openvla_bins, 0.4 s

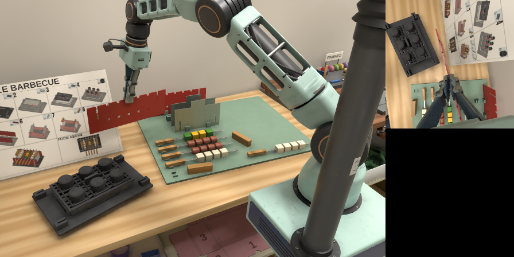R -211 -105 1129, -22 82 53, -53 -55 64, 3. Base. Camera 1575, 1 -85 -53

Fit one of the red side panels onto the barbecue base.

83 172 86 124 118 118 0 128 128 128
